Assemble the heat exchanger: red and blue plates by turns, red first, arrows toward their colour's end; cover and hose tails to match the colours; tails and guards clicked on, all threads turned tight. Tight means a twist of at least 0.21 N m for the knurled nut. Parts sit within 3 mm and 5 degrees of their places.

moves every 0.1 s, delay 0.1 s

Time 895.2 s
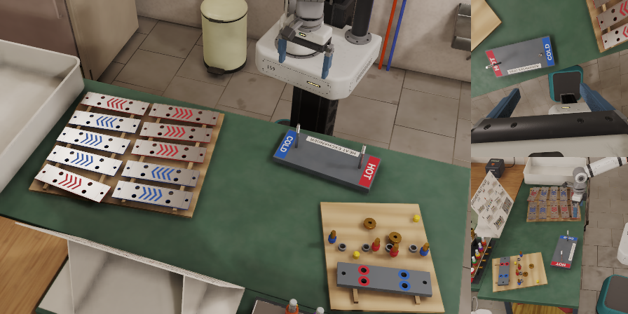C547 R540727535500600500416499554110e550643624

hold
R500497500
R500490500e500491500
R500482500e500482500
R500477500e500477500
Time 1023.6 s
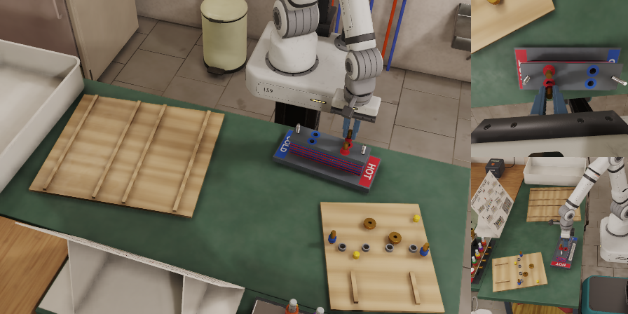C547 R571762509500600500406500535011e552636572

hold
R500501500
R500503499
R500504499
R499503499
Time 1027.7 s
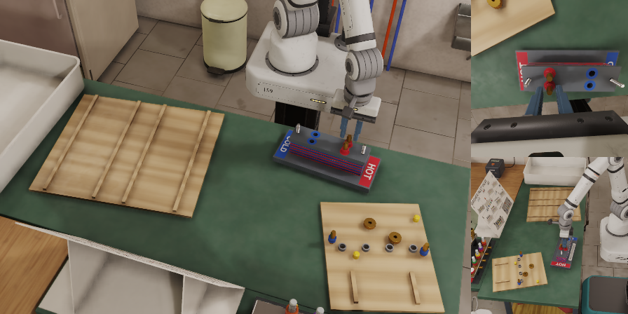C547 R570758504500600499406500535023e551637571

R487499445
R486500439
R485501436
R484505435
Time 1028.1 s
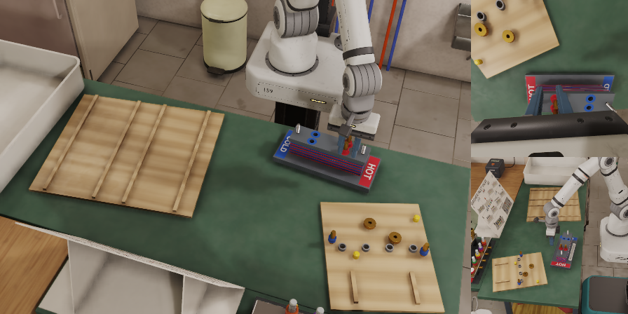C547 R565758483500600500406500535023e551644555

R484515435
R485525436
R486532441
R488533448
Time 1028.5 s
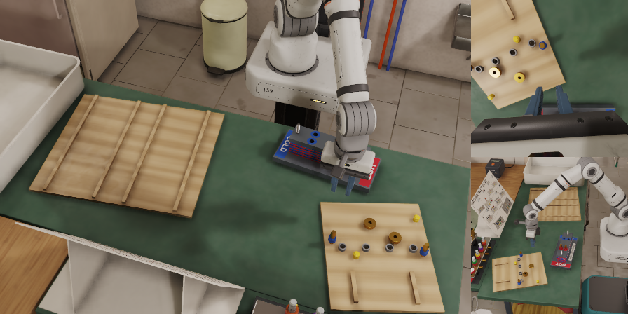C547 R557767454500600501406500535023e549659534

R492525465
R496514481
R498505493
hold
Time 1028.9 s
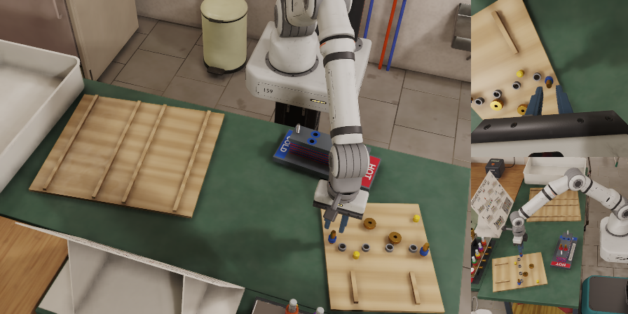C547 R554774444500600500406500535023e548669525

hold
hold
hold
hold
R501503500
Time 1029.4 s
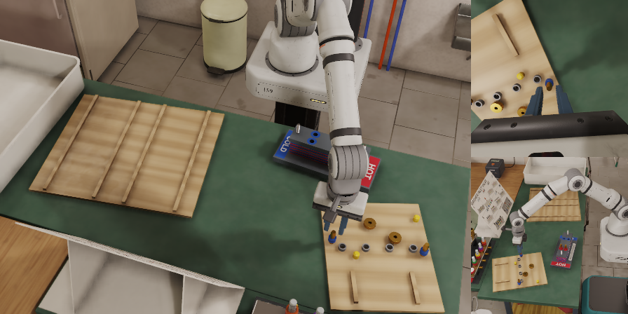C547 R554774444500600500406500535023e548669525

R501506500500500499500
R500513500
R500516501
R500514501
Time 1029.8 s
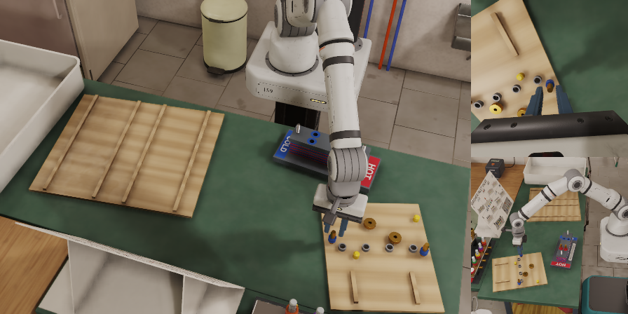C547 R555778444501600500406501535023e548671524

R500508500
R500504500
R500501500
hold
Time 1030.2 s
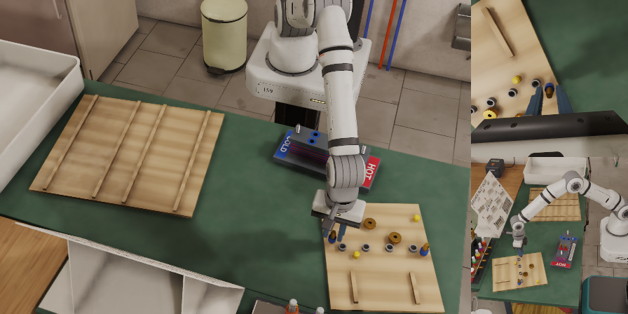C547 R555781444501600500406501535023e548672523

R500499500500500500477
hold
hold
hold
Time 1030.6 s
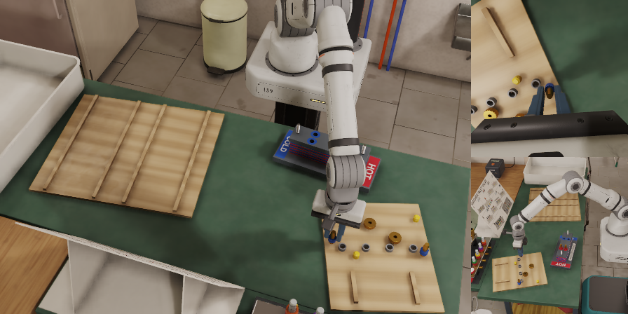C547 R555781444501600500406501535012e548672523

hold
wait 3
R500497501
R500492501
R499480506
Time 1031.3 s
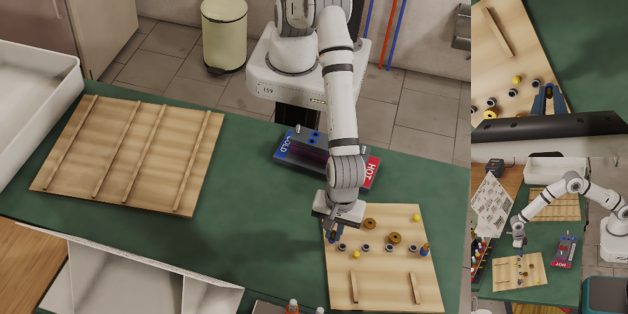C547 R555780444501600500406501535011e548671523

R498469514
R497460531
R495458548
R494464560
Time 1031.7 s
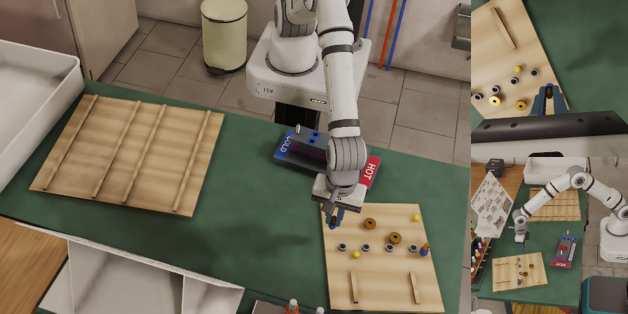C547 R554767453501600499406501535011e547657536

R493474565
R492486567
R492495567
R492499568
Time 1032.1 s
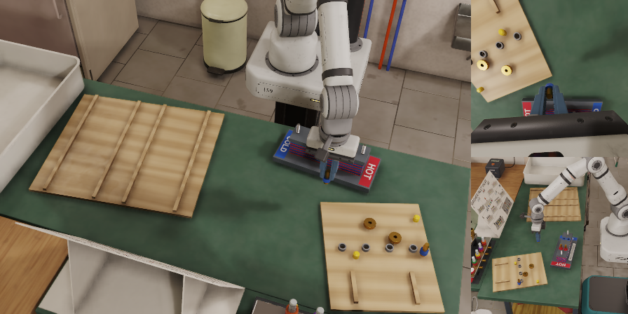C547 R551758479501600499406501535011e545642557

R493501566
R493503562
R494506553
R496509536
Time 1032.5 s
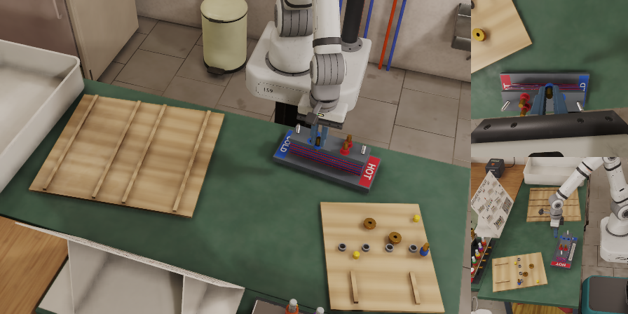C547 R548759508501600499406501535011e544635575

R498510520
R499507507
hold
hold
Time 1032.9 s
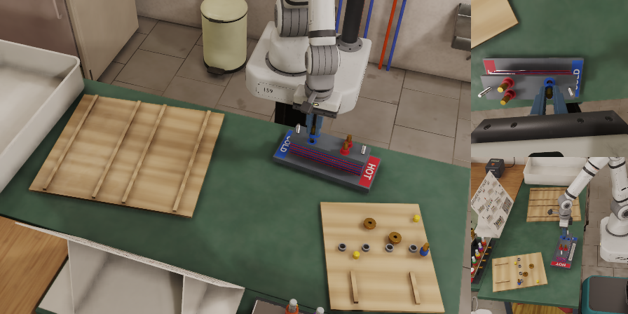C547 R548762513501600500406501535011e543635577

hold
R500502500
R500503499500501501500
R500504499
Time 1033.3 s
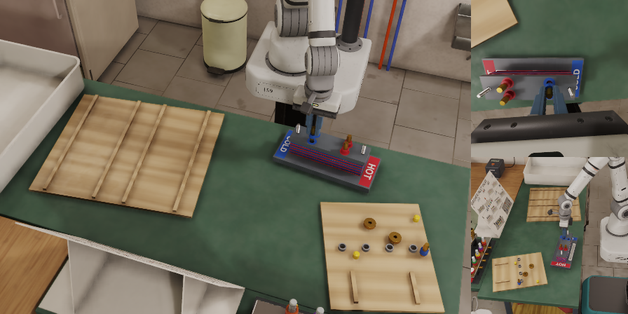C547 R548762513500600500407500536011e544635576

R500504498500500500500
R500503499
R500503499
R500503500
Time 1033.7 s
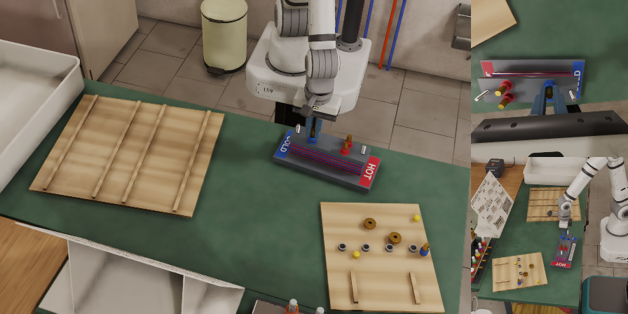C547 R548764512500600500407500536011e544635574

R500503500
hold
hold
hold
R500503500
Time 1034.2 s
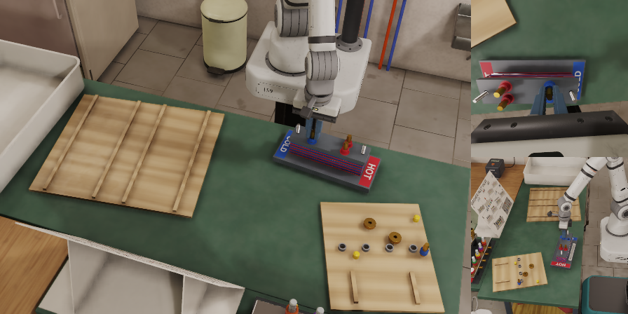C547 R548765512500600500407500536011e544635574

R500507500
R500511500
R500514500
R500516500
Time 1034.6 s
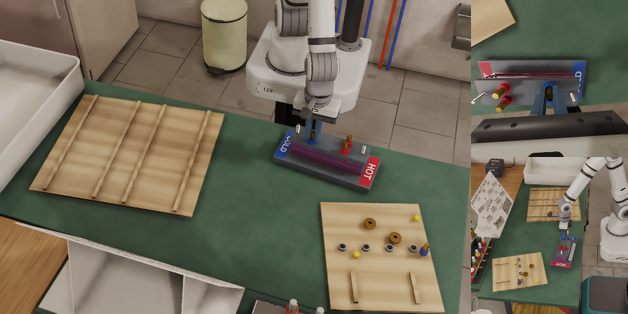C547 R548766512500600499407500535011e544636572

R500517500
hold
hold
R500510500
R500505501
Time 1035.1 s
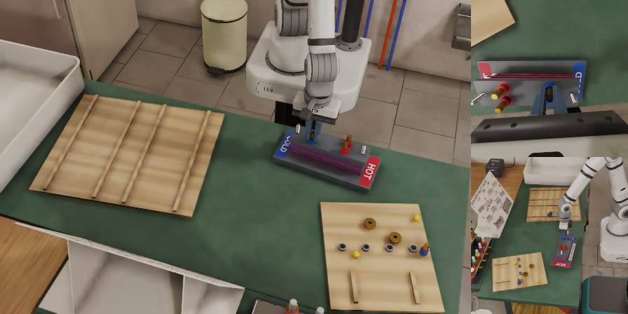C547 R548766512500600499407500535011e544636572

R500501501
R500498501
hold
hold
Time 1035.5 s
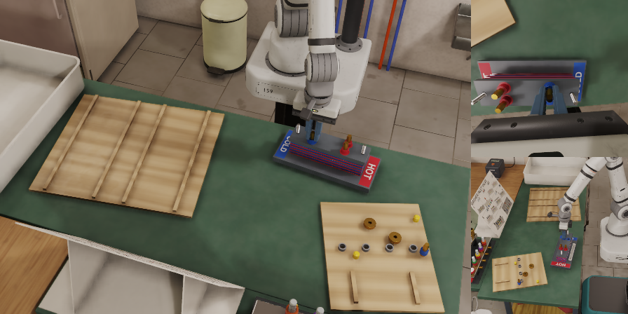C547 R548766512500600499407500536011e544636573

R500498500501500500512
hold
hold
hold
hold
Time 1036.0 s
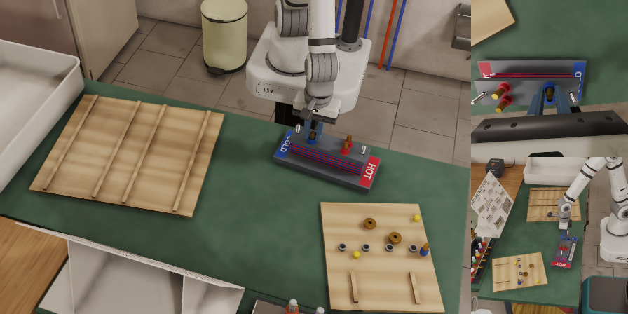C547 R548766512500600500406500535023e544636573

hold
R500496500
R500490500
R503483497
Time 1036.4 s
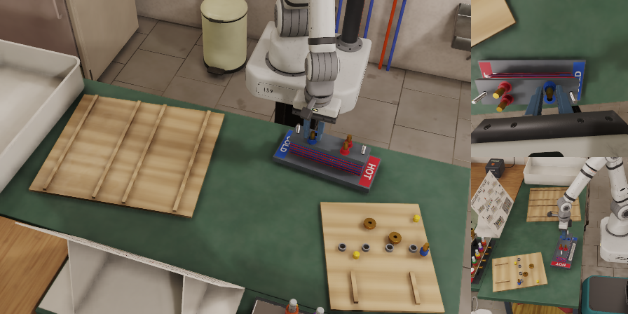C547 R548763512500600500407500536023e544635574

R507480492
R517484479
R528492465
R537498453
